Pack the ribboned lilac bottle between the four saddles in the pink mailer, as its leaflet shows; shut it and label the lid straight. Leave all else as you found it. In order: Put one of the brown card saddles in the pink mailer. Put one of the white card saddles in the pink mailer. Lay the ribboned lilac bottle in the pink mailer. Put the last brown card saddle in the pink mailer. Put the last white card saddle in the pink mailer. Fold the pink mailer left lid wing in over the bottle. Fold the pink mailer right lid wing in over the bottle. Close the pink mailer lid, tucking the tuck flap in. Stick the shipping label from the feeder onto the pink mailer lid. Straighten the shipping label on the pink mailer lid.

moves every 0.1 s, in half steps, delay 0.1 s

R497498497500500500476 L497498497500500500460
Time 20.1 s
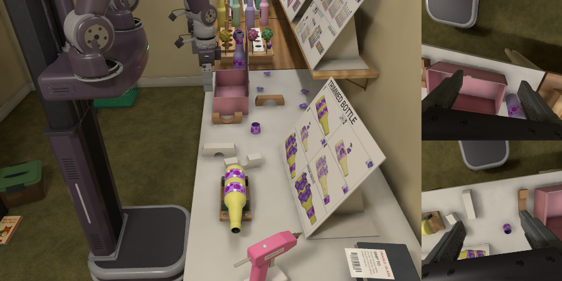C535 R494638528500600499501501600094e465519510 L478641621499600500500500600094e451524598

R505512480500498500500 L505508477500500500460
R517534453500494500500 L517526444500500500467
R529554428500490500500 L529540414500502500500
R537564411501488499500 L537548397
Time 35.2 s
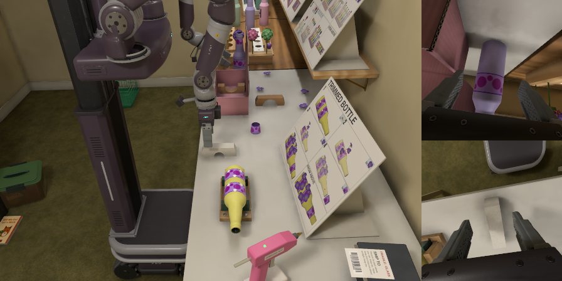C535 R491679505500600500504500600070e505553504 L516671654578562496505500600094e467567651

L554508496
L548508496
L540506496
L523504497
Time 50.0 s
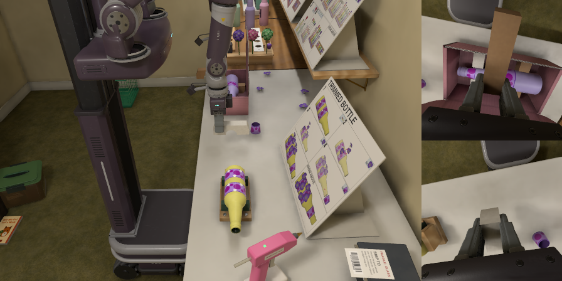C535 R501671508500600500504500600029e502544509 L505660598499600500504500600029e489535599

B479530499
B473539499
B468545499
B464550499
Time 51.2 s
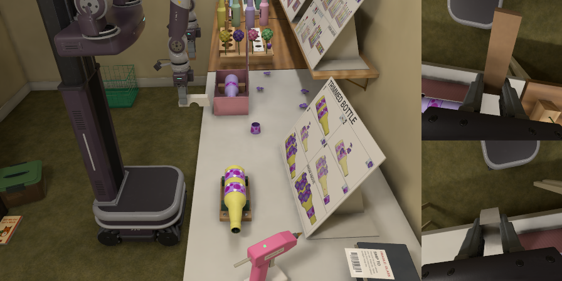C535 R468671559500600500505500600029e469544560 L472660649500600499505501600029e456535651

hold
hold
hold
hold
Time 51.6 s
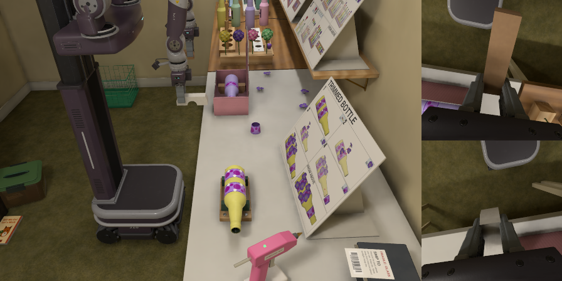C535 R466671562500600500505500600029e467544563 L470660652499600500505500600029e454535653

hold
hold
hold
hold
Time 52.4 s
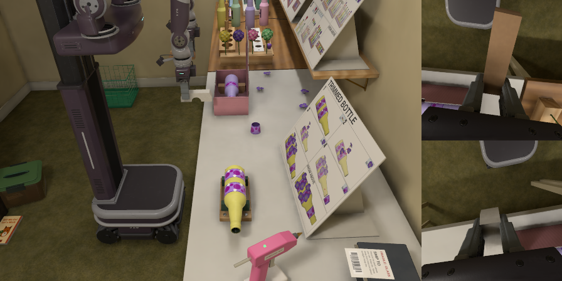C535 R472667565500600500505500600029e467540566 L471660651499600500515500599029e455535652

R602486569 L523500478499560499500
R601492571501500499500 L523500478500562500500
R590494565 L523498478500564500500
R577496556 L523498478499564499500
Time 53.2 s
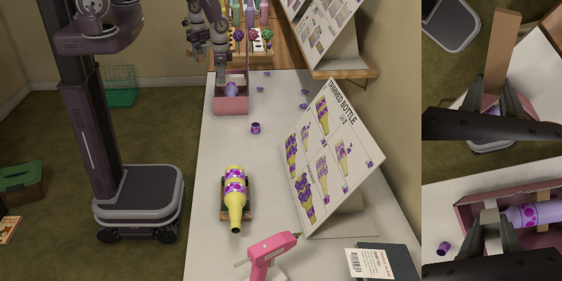C535 R506666588500600499505501600029e471548581 L482660642499600500588501547029e457538646

L523500478500566500500
L523500478500566500500
L522498477499564499500
R500500500 L525498477499564499500
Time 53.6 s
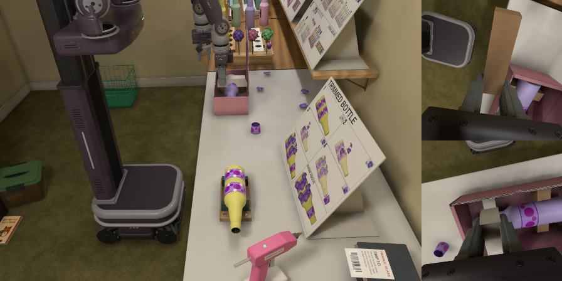C535 R506667588500600500505500600029e472548581 L487660637499600500600501500029e459540644

L523500478500564497500
L522500477500564497500
R497498500 L522498477499564499500
L523498478499566499500
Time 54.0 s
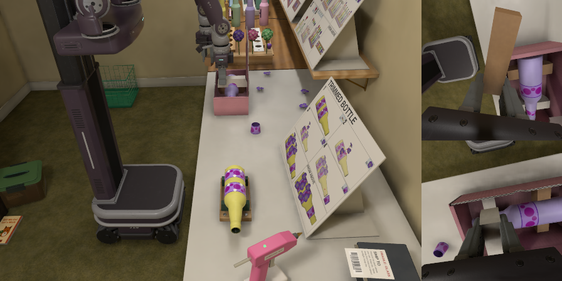C535 R506667588500600500505500600029e472549581 L492661632499600500589500454029e461542641

L523500478499566499500
L523500478500564497500
L523498478500564497500
L522498480499562499500
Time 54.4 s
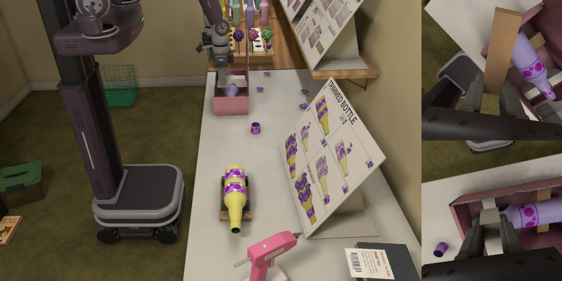C535 R506667588500600500505500600029e472549581 L498661628499600499556500417029e463545638

L519500480500558500500
L518502481499550499500
L514506485499542499500
L511510488500534497500
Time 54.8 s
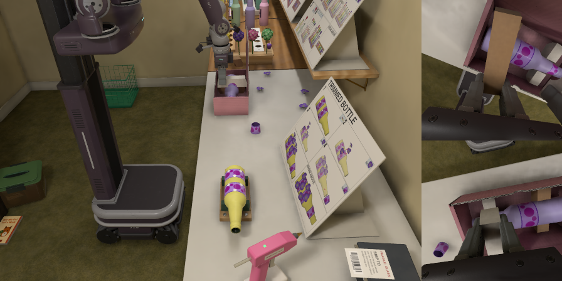C535 R506667588500600500505500600029e472549581 L503661623499600499516500401029e465547636

L507518493501526499500
L504524496500518500500
L503516497
hold
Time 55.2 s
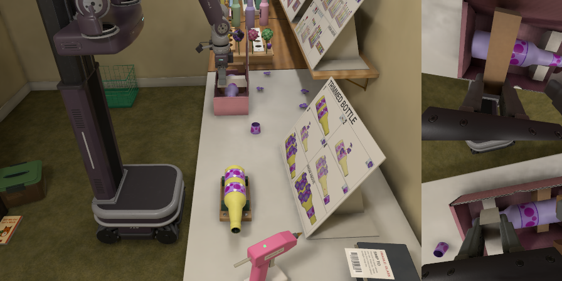C535 R506667588500600500505500600029e472549581 L505665622499600500496500400029e467552635

L497498500
hold
hold
hold
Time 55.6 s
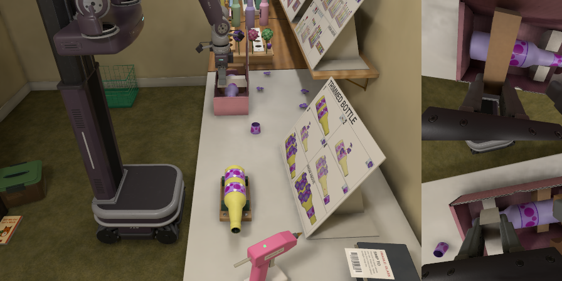C535 R506667588500600500505500600029e472549581 L505666621499600499495499400029e467552635

R494520495 L496522502
R490542490 L493544502
R493552493 L496552502
R497550497 L500548500
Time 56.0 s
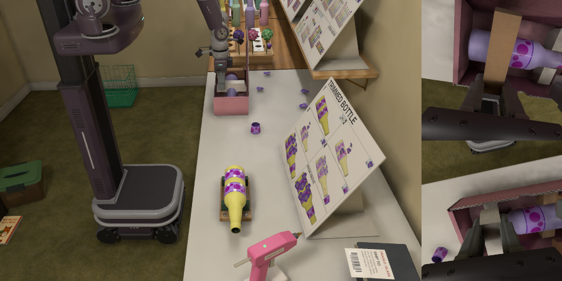C535 R505673587500600500505500600029e473552581 L504672622499600500495499400029e468556634

R500542500 L500540500
R500532500500500500526 L500530500500500497526
R499516501 L500514500
R497504500 L497504500500500500500
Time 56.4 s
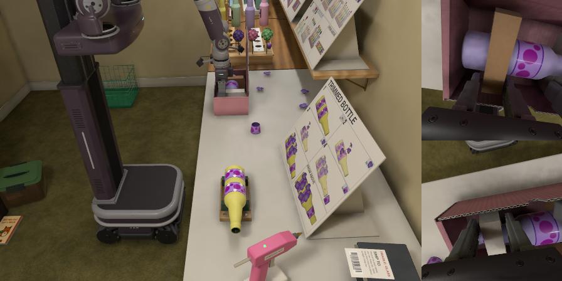C535 R505682587499600500505500600055e475561581 L505680622500600500495500400054e470564634

hold
hold
hold
R497462500500500500485 L497462500500500500485
R497426497500496500500 L494428503500496500500
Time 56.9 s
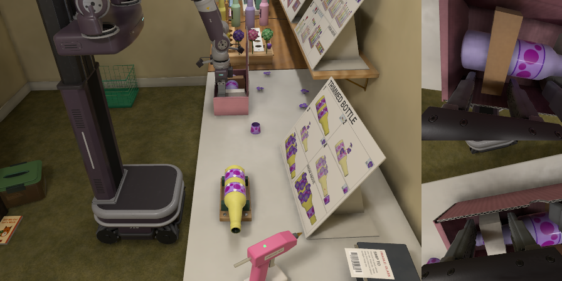C535 R505682587500600500505500600055e475562581 L505681622499600500495500400055e470565634

R498410484501478499500 L493416510500476500500
R505414469500458500500 L495422520500456500500
R511428456500442500500 L499438527499442501500
R516442449500434500500 L502450532497436503500
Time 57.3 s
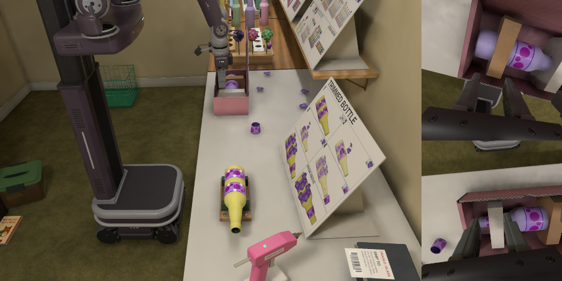C535 R506665583501600500489500599040e471547578 L504665624500600499512499401040e467551636

R515448446503434500500 L511446541493432502500
R515446443507434498500 L518432550490434499500
R515446440508434494500 L526422557487434499500
R518448440510434490500 L534422560484436499500
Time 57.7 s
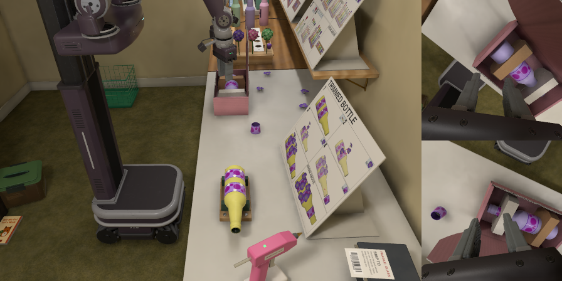C535 R509654572500600504444497583040e469538568 L507653632502600494557494418040e464541644

R525452447510434490500 L550436555484436502500
R535458454508436488500 L562454545485438508500
R549468466510440490500 L569476532485444513500
R556480479513446493500 L570490522488450516500
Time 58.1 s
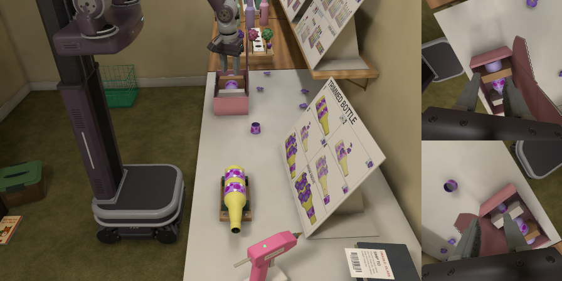C535 R515643560504599512412498547040e467533558 L517640644505599484588488455040e464535654

R555488489511456494500 L560502515491458516500
R547496494508464494500 L548508510490466513500
R532506498507474496500 L536514509492474509500
R523514499506482497500 L524518506496482504500
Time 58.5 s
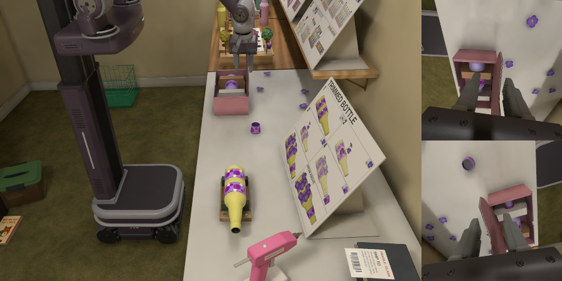C535 R526641557502598521401499514040e471540553 L530640647500597477599497486040e473544659

R511512500503490497500 L511512503499490501500
hold
hold
hold
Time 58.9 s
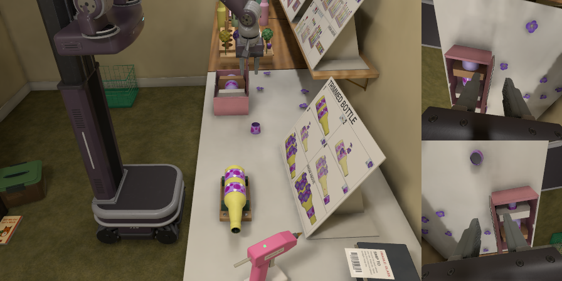C535 R530643557502597524400500505040e473545552 L534642648499597475600500495040e476549660

hold
hold
R497520506 L497520494
R495540509 L494540489
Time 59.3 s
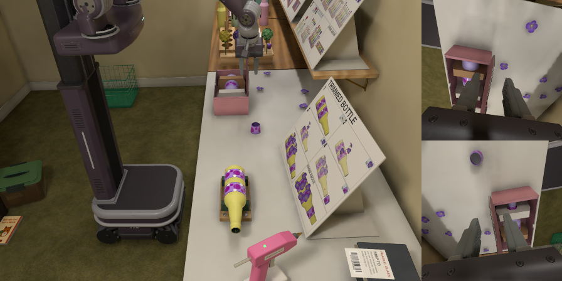C535 R529643557502597524400501505040e473545552 L534642648499597475600499495040e476549660

R493544510500500497500 L493544487
R497534509 L495534490500502500500
R496518504 L494518495
hold
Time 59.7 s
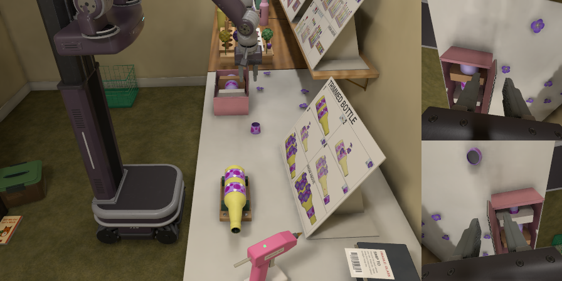C535 R529651558503597524400502505040e475550553 L533650646499597475600500495040e477555658

R497498500
R497498500500500500460 L497498500500500500460
hold
hold
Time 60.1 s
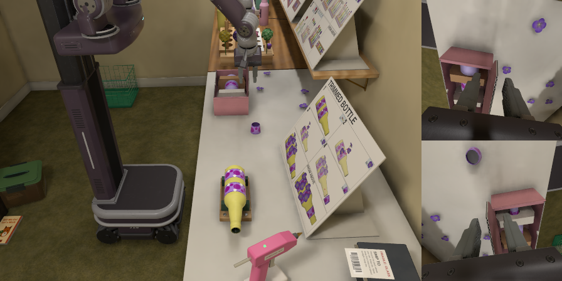C535 R529652559503597524400502505040e475551553 L533651646499597475600500494039e478555658

hold
hold
hold
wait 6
R494498500501508499500 L493498502500492500500
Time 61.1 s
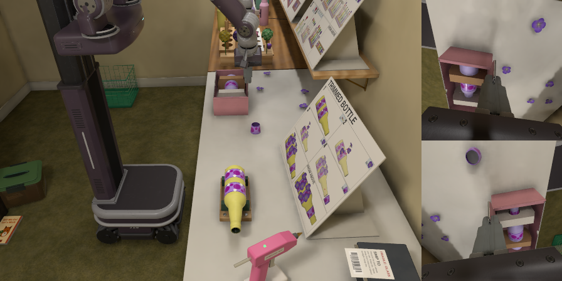C535 R529652559503597524400501505002e475551553 L533652646499597475600500494002e477555658

R490498502501518499500 L487498502500482500500
R486498500500530500500 L484498502501470501500
R482498502500540500500 L482498499500462503500
R480498503500546500500 L479496499500454503500
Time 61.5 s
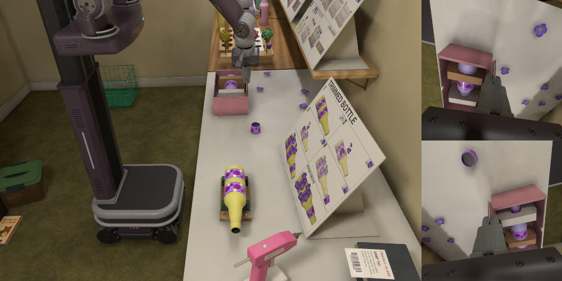C535 R527652559506597524402502518002e474548553 L531652646503597475600499507002e476552658

R478498506501552501500 L477496498500448503500
R479498508501554501500 L477496495500446503500
R479498508500554500500 L479496494500446503500
R479498510500554500500 L480496492500446503500
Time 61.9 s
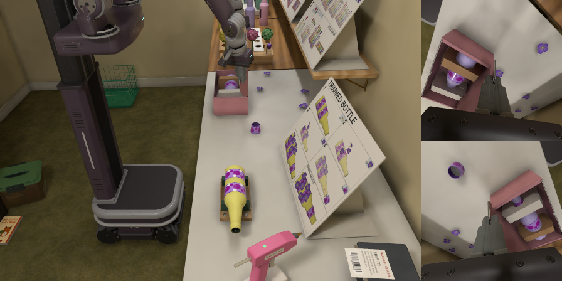C535 R524653561515597521415502552002e471543555 L527652644512597477591499542002e472547657

R481498512500556500500 L480496489500446503500
R485498513500556500500 L481496488500444503500
R486498515500556500500 L484498488499444501500
R489500514501556499500 L485498486499446501500
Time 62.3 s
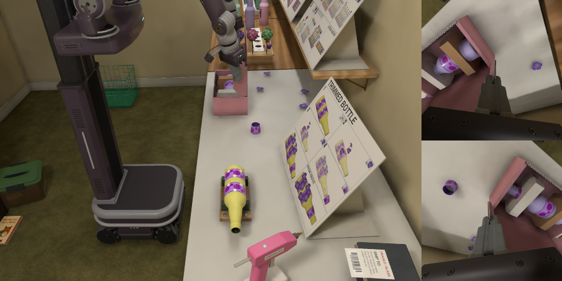C535 R520653564521597514442501582002e469538559 L524652642519597483567500574002e469542653

R491500516501554499500 L487496485499446501500
R495498514501550499500 L490496485499450501500
R496500513501546499500 L494498486499456501500
R495500509501532496500 L494500492497470497500
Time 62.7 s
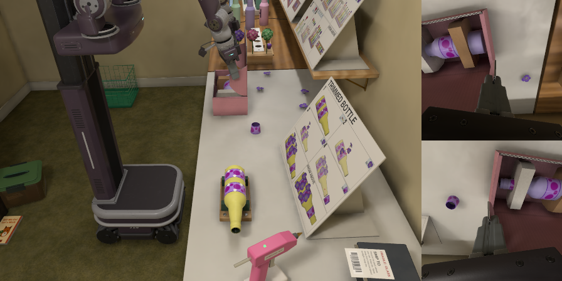C535 R518653568525597505477501597002e469536565 L521652638524597492534499594002e469538648

R492502503501516490500 L490500499498484493500
R491504497500506489500 L490500502498494490500
R490504496500502489500 L490500505498498490500
R489504495500500489500e503504500 L492502506500502492500e485508505
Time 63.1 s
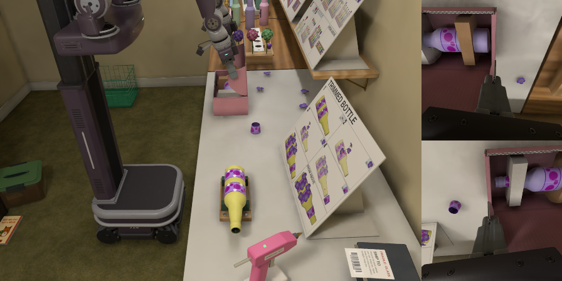C535 R517653570531595502491501600002e469535568 L520652637530595494522499598002e468537645

R490504493500498489500e504502498 L492502506500502492500e471516508
R490504493498498490500e504504498 L490502507500502492500e462520511
R491504495498500490500e504504501 L489502506500500492500e465520508
R492504500503514491500e504502501 L489502500496486493500e493504496
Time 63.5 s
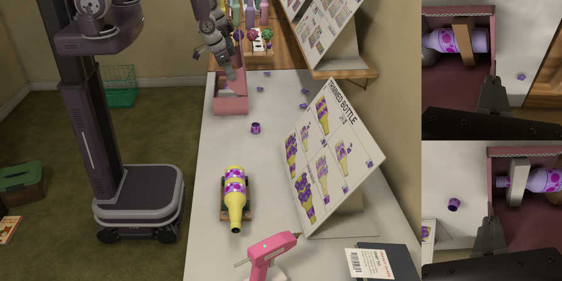C535 R515654570538592502488502599002e469535568 L518653637538592493525497597002e462540646

R492506506504528493500e503504506 L490502496494470495500e516492483
R492508506505534491500 L491506492493464493500e513498477
R490508505505530489500 L490506493491466492500
R489508500505522489500 L489504497493476490500
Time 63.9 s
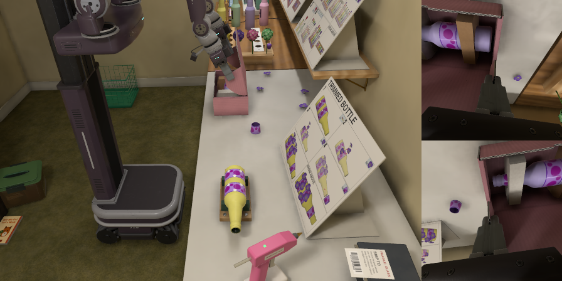C535 R514655571544590499502501600002e470536571 L517654635544590496510499599002e462540643

R489508497503514489500 L489504503495486490500
R490508496501510490500 L490504505497492492500
R489508495501506490500 L492506506497494492500
R490510493501506490500 L492508506498494490500
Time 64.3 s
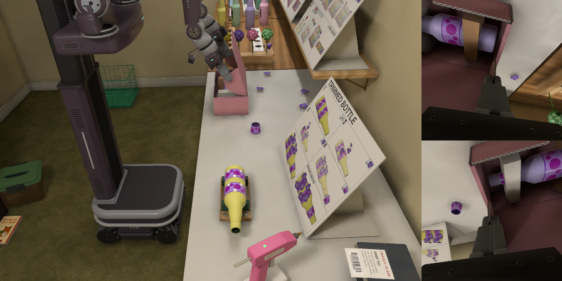C535 R513656572551586497509498600002e470538574 L515655634551586498501502600002e460542641

R491510495501506490500 L492506506498494490500
R490508493500506492500 L490506507497496492500
R490508493500506492500 L492506506497496492500
R490510493501506490500 L490506507498494490500
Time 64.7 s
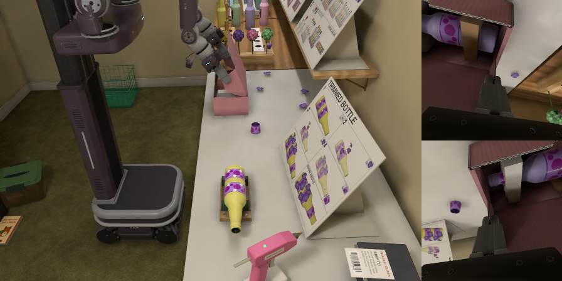C535 R511658573559581496509498600002e471542575 L514657634558581498501502600002e458545641

R490508493501506490500 L490506507497494489500
R490508493501506490500 L492506506495494490500
R491510492501506490500 L492506506495494490500
R493510493501506490500 L492508506497496492500
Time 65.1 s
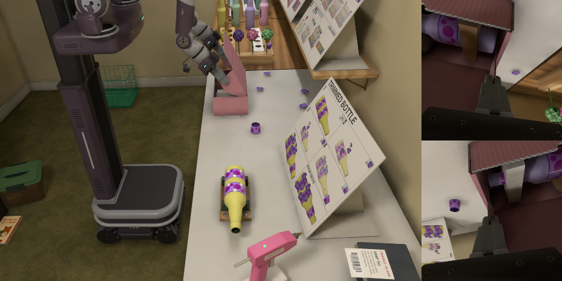C535 R510660573565576496509497600002e472546576 L512659634565576497501503600002e458548640

R491510492501506490500 L492508506497496492500
R493510493501506490500 L492508506495494490500
R493510493501506490500 L490508507495494490500
R491510492501506490500 L492508509497496492500
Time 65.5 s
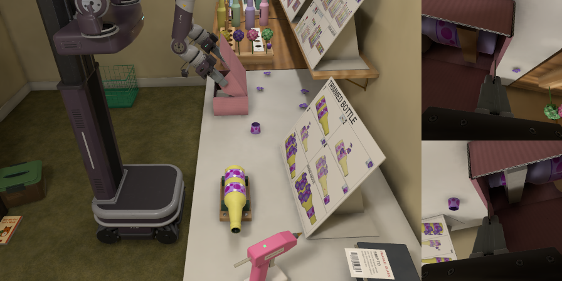C535 R509661573570571496508497600002e473552577 L511660634570572497502503600002e457552639

R491508492503506491500 L493506507497496492500
R493508493501506493500 L493506507496494493500
R496508493501506496500 L495504506496494493500
Re487510499 L496502507
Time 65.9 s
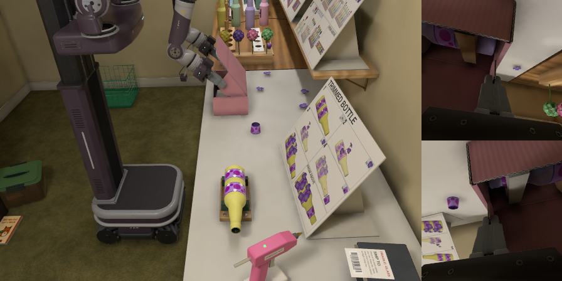C535 R508663573576565496508497600002e474557578 L510662634575566496502503600002e457556639

R497502492503508500500
hold
R497502492
R497502492501506501518
